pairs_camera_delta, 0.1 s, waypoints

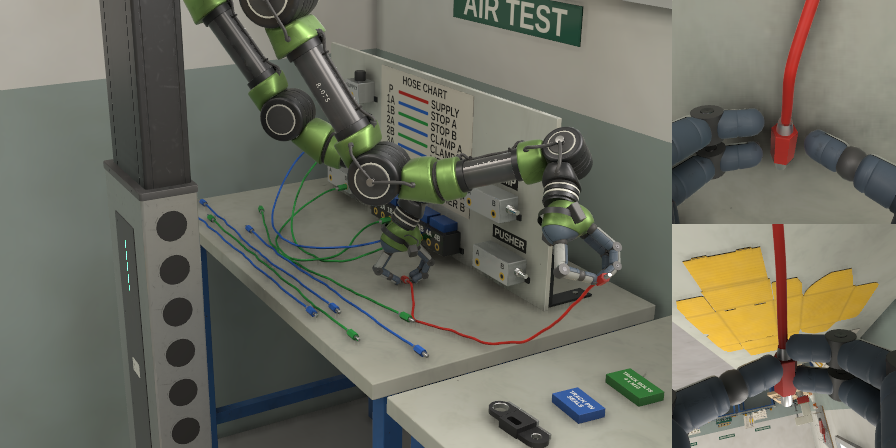R 432 97 1645, 43 87 -24, 86 -31 40, 3, tips 0 -9 126, 12 10 131, -12 12 131. L 158 131 2265, 13 89 44, -97 21 -14, 24, tips 0 21 130, 12 -20 130, -12 -20 131. Base. Camera 1776, -1 -94 -35

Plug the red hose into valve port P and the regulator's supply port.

R: position x=+0 y=+0 z=+0 rotation rx=+0.7 ry=+0.0 rz=+0.2 grip=-3 thumb thumb_x=+0 thumb_y=+14 thumb_z=-10 index index_x=+0 index_y=-14 index_z=-8 middle middle_x=+0 middle_y=-16 middle_z=-10 | L: position x=+0 y=+0 z=+0 rotation rx=-11.8 ry=+2.6 rz=-1.5 grip=+1 thumb thumb_x=+0 thumb_y=+0 thumb_z=+0 index index_x=+0 index_y=+0 index_z=+0 middle middle_x=+0 middle_y=+0 middle_z=-1 | base forward=+0 left=+0 turn_left=+0.0
